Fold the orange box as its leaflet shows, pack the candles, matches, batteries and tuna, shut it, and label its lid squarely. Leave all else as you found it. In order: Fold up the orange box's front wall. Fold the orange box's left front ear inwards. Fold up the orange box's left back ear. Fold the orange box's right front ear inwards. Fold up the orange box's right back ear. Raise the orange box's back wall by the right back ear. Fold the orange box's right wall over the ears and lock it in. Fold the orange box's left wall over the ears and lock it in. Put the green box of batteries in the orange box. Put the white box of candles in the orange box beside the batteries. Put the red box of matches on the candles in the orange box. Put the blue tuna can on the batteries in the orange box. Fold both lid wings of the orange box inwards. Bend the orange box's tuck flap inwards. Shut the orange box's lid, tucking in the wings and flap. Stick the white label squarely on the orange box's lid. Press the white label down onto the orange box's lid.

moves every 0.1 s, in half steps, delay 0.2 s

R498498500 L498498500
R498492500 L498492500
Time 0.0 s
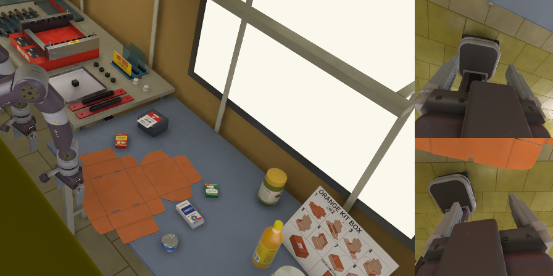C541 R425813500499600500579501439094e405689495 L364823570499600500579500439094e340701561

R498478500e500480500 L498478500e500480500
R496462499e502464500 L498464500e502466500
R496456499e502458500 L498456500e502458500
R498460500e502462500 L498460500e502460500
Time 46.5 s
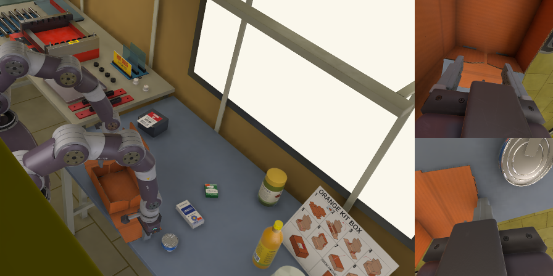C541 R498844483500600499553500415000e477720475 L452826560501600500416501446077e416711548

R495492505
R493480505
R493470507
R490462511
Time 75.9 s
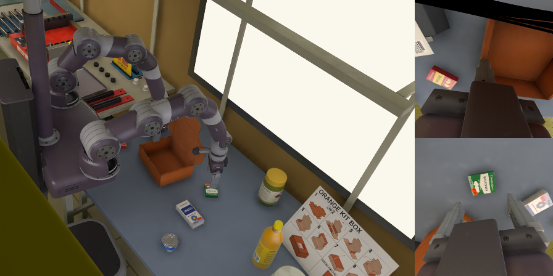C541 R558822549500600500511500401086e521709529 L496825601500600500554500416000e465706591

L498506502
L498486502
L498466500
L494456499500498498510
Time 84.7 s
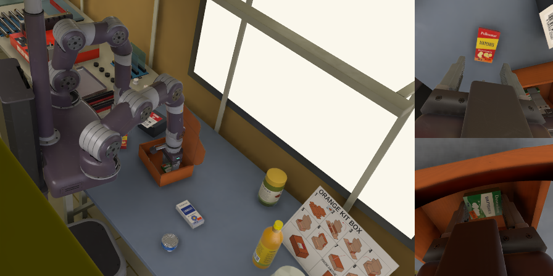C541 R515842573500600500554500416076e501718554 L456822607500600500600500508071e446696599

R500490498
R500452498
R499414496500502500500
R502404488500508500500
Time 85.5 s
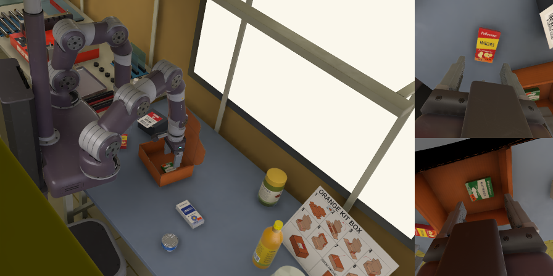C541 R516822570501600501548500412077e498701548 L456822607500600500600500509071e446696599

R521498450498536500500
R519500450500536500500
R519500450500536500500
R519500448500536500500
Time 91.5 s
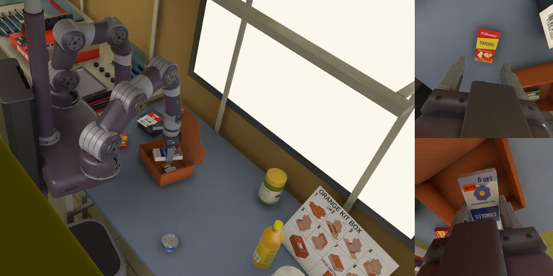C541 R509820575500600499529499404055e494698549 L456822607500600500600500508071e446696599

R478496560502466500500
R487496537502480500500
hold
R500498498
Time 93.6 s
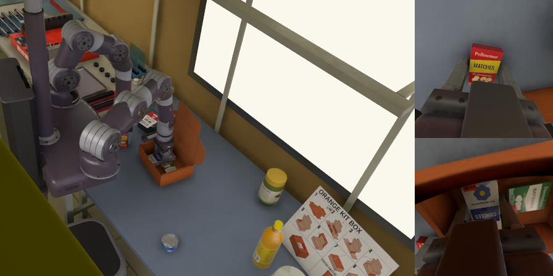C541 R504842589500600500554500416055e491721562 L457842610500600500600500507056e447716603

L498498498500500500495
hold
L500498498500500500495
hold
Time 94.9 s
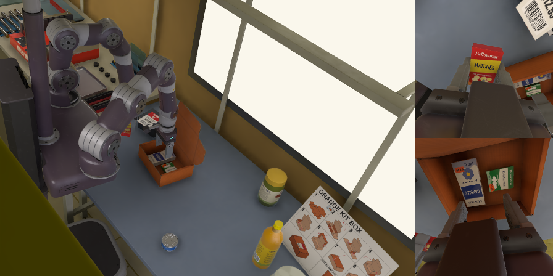C541 R506821577500600501554500416073e492699553 L463819607500600500600500492050e443696595

R513500387 L556498473498536498500
R513502387498500500503 L556498473500536498500
R515502389 L556498473500538498500
R515502389 L558498475500538500500
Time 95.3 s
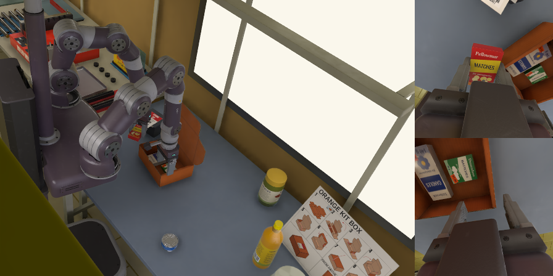C541 R509821553500600501554500416073e501694543 L476819602499600500593500464050e449698591

R517502389 L558498475500538500500
R515502387498500500503 L558498473500538498500
R515500387 L556496473498536498500
R515500387 L556496475498536500500
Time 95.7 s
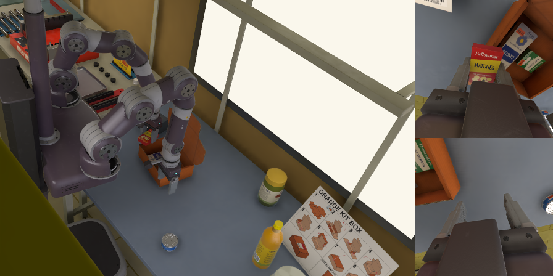C541 R512822529500600501554501416076e512694528 L489819596499600500579501439050e456701587

R513502387 L556498475500536500500
R515502389496500497503 L541498481500528498500
R515500389 L517498490
R513500387 L502498498
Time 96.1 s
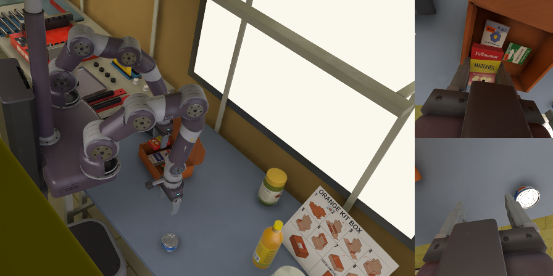C541 R516822505499600501554501416079e521695505 L502819591499600500559501419050e462705583

R513500387
R509500414 L498498502500500500500
R504498458 L498498502
hold
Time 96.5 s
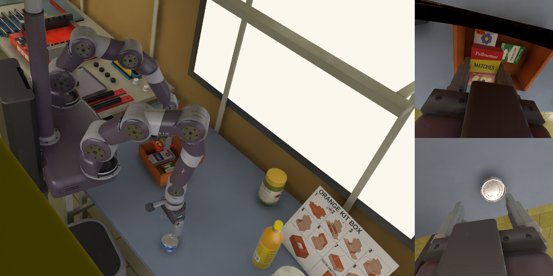C541 R519823481500600501554501416082e521695480 L505819589500600500554500416050e463706582

hold
hold
hold
hold
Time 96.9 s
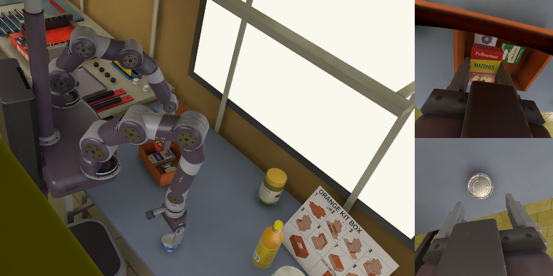C541 R519823476500600500554500416082e520695475 L505819590500600500554500416050e463706582

L496496499
L496496501
hold
hold
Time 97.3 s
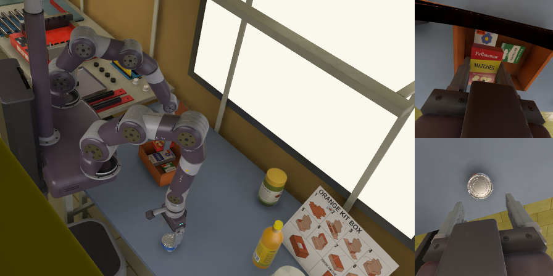C541 R520823476500600500554500416082e520695475 L504819589500600500554500416050e463706582

hold
R503532510 L500544502
R508564519500500500495 L500586502
R508574517 L502580502
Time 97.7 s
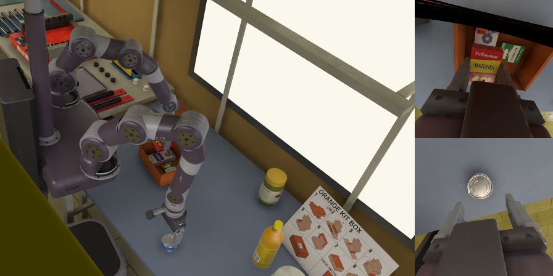C541 R520823476501600500554500416082e520695475 L505820590500600500554500416050e463706582

R503570508500500500495 L500554500500502498500
R497550504 L496528499
R496528501e508522501 Le494512499
R496512499e506516501
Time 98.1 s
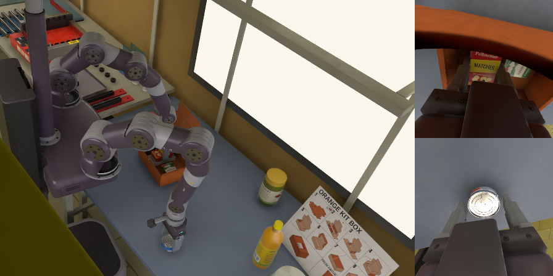C541 R521840479499600500554500416072e527711477 L505836590499600500554500416050e468719583

R498502500e504506501
Re502500502
R498498500500500500495 L498500500500500500514
hold
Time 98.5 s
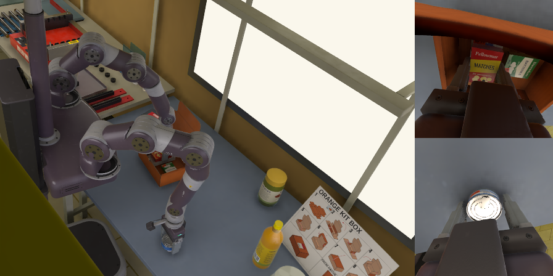C541 R521842479500600500554500416072e528715477 L505836590500600500554500416050e467720583

R498498502500500500495
R498498502
R498498500500500498495
hold
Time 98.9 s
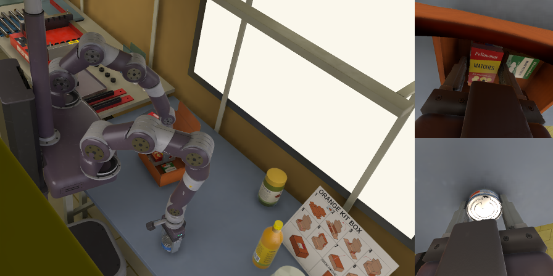C541 R521842479499600500554500416062e528715477 L505836590499600500554500416064e467720583

R498490500 L498490502
R498454500 L498452502
R497414504500500500495 L493418505
R496398514 L474422529
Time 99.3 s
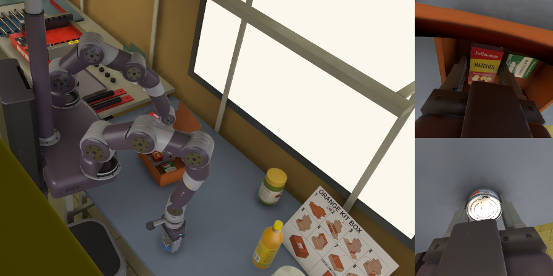C541 R521841479500600500554500416060e528714477 L504834590499600500554500416064e467720583

R494406529 L452444554500500500503
R492440561 L438470570
R492472590 L433484580
R492490604 L431490582
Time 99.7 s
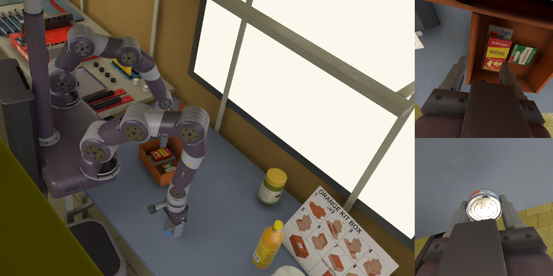C541 R521821483501600500554500416060e521695481 L498820598501600500554500416067e461706586

R490496608 L429492581502500502503
R488498605 L429490581
R488498605 L431490576
R490498606 L457494547
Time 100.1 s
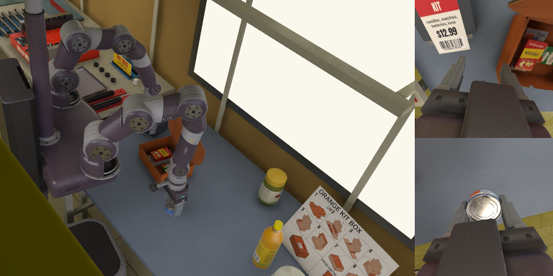C541 R519819505500600499554499416060e519692503 L484818615500600500554500416070e452701596

R492498604 L484498514
R492498604
R492496606
R494494606e458506561 Le504502501
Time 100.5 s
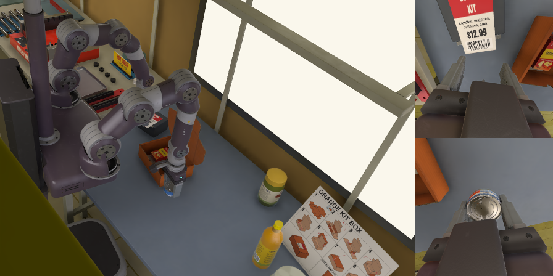C541 R517820528500600499554499416060e513692523 L476817624500600500554500416070e447699602

R496494608500500500500
R492496606
R488498605 L498498500
R490498604
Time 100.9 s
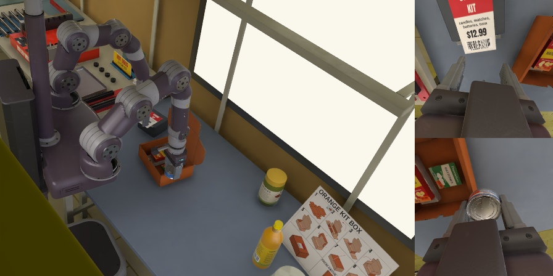C541 R516819551500600499554499416060e504693537 L476817624500600500554500416070e447699602

R491496598
R494496560e487512522 Le494506497
R495498522
R498498502
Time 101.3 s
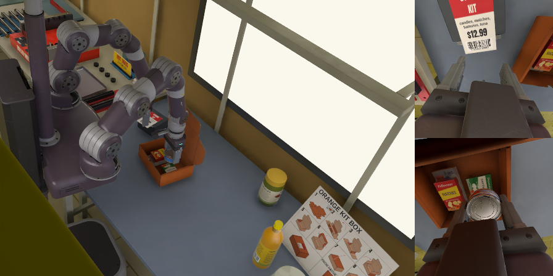C541 R515819572500600499554499416060e497698548 L476817624500600500554500416070e447699602

hold
hold
hold
R500530498
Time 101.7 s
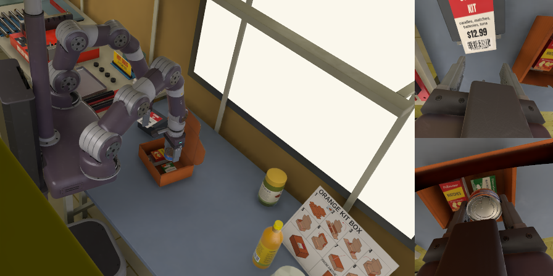C541 R514819573500600500554500416060e497698549 L476817624500600500554500416070e447700602

R501562496
R501570496
R501564496
R498546498
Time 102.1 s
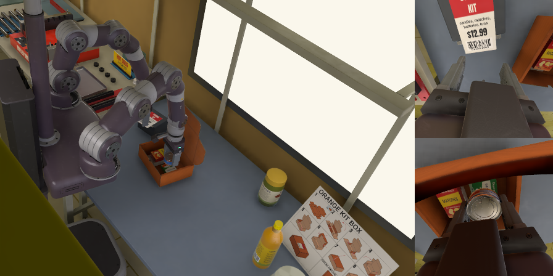C541 R515828573500600499554499416060e498704551 L476817624500600500554500416070e447700602

R498528498502500500516
R498512498
hold
hold
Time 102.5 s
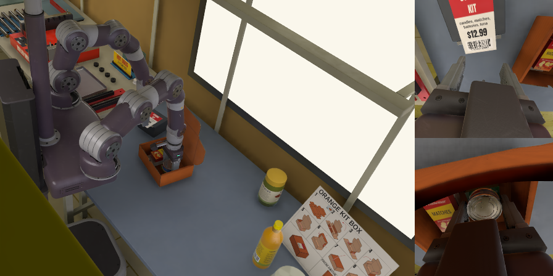C541 R515838573499600500554500416076e500714553 L476817624500600500554500416070e447700602

R500492500 L500496498500502500497
R500454500 L507490495500514498497
R499416496500498498497 L513482490499528496500
R504414488500488498500 L514478488499534496500
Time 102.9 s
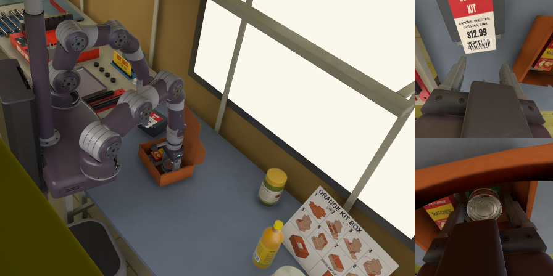C541 R515836573499600500554500416076e500714553 L477816624500600500552500414067e447700602

R511428481500476500495 L513476490500534498497
R515448478502468500500 L516478488500534498500
R517464476502466500497 L516480488500534498497
R517472476500464500500 L516478488501534496500
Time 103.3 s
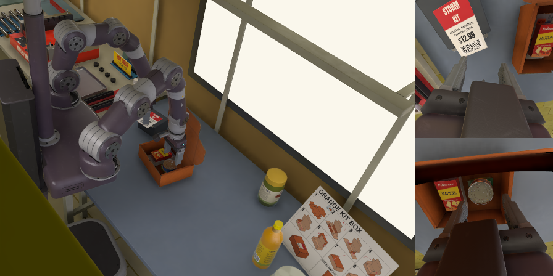C541 R516819570501600501564501423070e498699548 L480812622502600499529499404064e446697600

R517474478502464498497 L516478488499534496500
R515474478502464498500 L513478490498534498500
R515474476502466498500 L515478490500536498496
R515476476502466498500 L514478488501534496500
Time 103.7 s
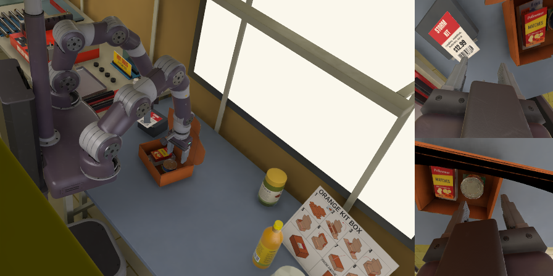C541 R520813566500600504583502444064e500693542 L484808619504600498502498400061e446695598

R517476476502464498495 L514478488499534496500
R517474478502464498500 L514478488498534498500
R515474478502466500497 L515478490500534498495
R515474476502466500500 L515478490501534496500
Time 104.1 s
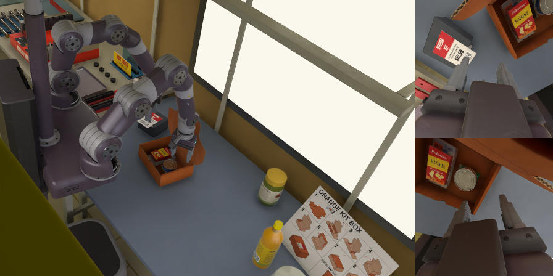C541 R524808561500600506595502468059e501688536 L487803617506600496476498403057e445692596

R515474476502464498496 L514480488499534496500
R515474478502464498500 L514480488498534498500
R515474478502466498500 L513480490500532498500
R515474478502466498500 L509486493500520498500
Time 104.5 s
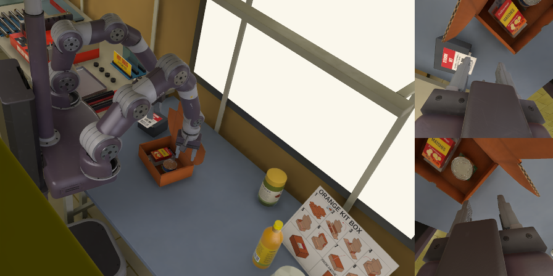C541 R528802556498600508600502495052e502684531 L491799615507600494451498413052e445690595

R515476478502468498500 L500494498500506498497
R508486485500478498500 L498498500500500500497
R501494496498492500497
hold
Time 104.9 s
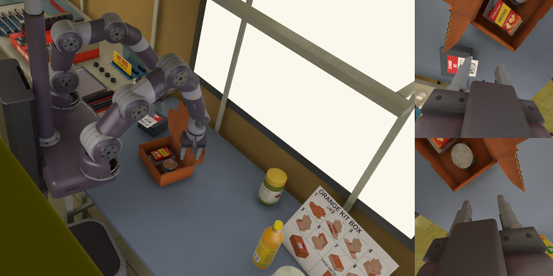C541 R531797551497599510598501519052e503681525 L492797614507600494440499420049e445689594

hold
hold
hold
R498494498e504494501 L498494498e498500500
R498482498e504482501 L498482498e498486500
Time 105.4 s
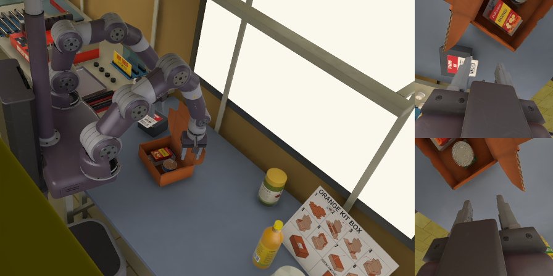C541 R531797551497600509598501521049e502680525 L492797614507600493441499419049e446689594

R498466500e500468500 L498466500e498470500
R498456500e498462498 L498456500e498462500
R498456500e498460498 L498454500e498460500
R498466498e502468500 L498464500e502466502
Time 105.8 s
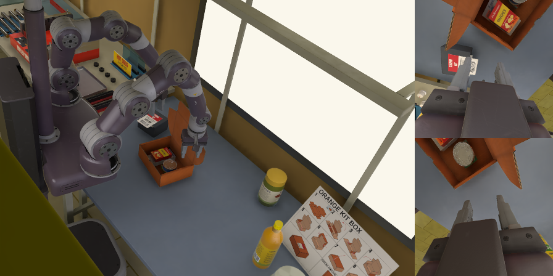C541 R531793551497600509598501521049e503676525 L492793614507600493441499419049e445686594

R498480498e506478503 L498480500e506478503
hold
hold
hold
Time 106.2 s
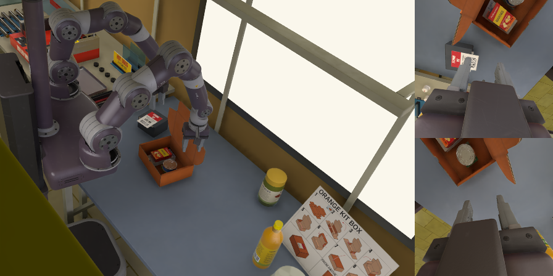C541 R531786551497600509598501521049e503669525 L492785614507600493441499419049e445679594

hold
R530500520 L532500518
R561506540500502502500 L563506539498500500500
R569516545 L569518545
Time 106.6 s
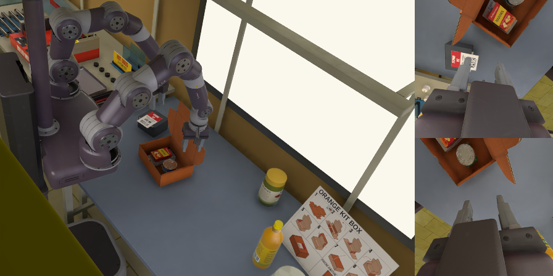C541 R531786551497600509598501521049e503669525 L492785614507600493441499419049e445679594

R559524538 L561526540
R534536521 L533536523
R505542505502500498476 L507542505502500498476
R486526496 L493526491
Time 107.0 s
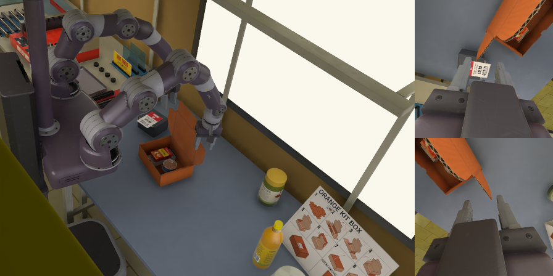C541 R545790560495600508598503520049e510679529 L506789623506600492441497420049e455688600

R480508495500500498460 L486508482500500498462
R478500495500500498475 L484500482
R476500495500502500500 L488500484500496500500
R482498500500516500500 L492498485500484502500
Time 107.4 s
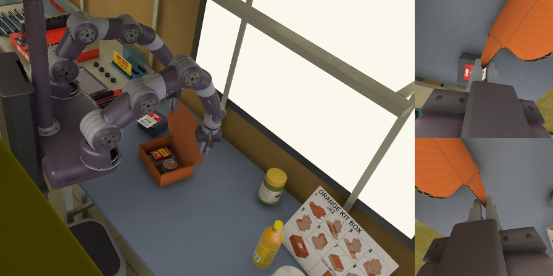C541 R545796561496600509598502520006e511683531 L506795621506600492440498420004e457692601

R480498501500530500500 L492498481502470502500
R479498503500536500500 L494498481502464500500
R479498505500538500500 L494498481500464500500
R481498506500536500500 L496498481498464500500
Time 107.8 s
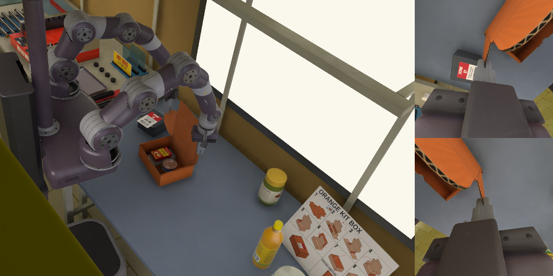C541 R541796560497600509600502508001e510681531 L504795619507600494451498413002e455690599

R481498506500536500500 L496498481500464500500
R483498508500534500500 L498498482500464500500
R483498508500534500500 L498498482498464500500
R483498508500536500500 L500498482498464500500
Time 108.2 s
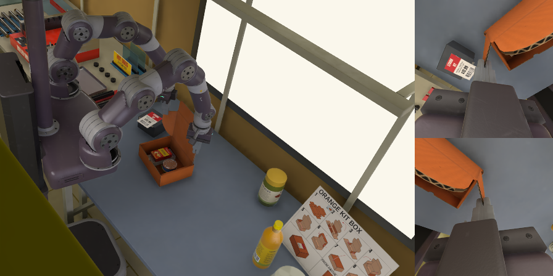C541 R537796560501600509598501479001e507679532 L503795616508600497477499403002e455688596

R483498508500536500500 L500498482500464500500
R485498510502536500500 L502498482500464500500
R485498510502536500500 L502498482500464500500
R487498510502536500500 L504498482500462500500
